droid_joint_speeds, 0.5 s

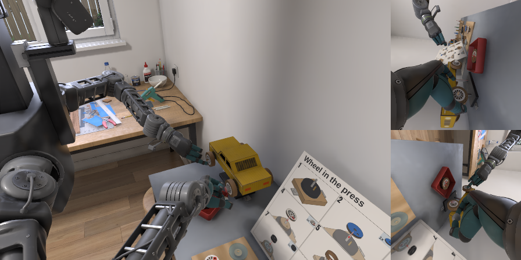R joints 60 89 -67 136 70 -32 -60, 486 -258 148, 83 -11 -55, -2 97 -22, 5, tips 18 32 107, 19 60 107, 6 45 63, -10 43 56. L joints 80 50 -102 124 5 -26 24, 511 14 91, 76 -18 -62, 2 97 -26, 49, tips 15 -3 125, 15 -90 126, 6 -44 74, -10 -41 66. Torso joints 372. Camera 247 -713 692, 28 81 -52, 93 -35 -5

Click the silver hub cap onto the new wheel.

[-0.12, -0.63, -0.17, 0.13, -1.37, -0.38, 0.63, 1.00, 0.000, 0.000, 0.000, 0.000, 0.000, 0.000, 0.000, 0.000, 0.000, 0.000, 0.000, 0.000, 0.33, 0.63, -0.24, 0.27, 0.29, 0.37, -0.28, 0.49, 0.000, 0.000, 0.000, 0.000, 0.000, 0.000, 0.000, 0.000, 0.000, 0.000, 0.000, 0.000, 0.002]
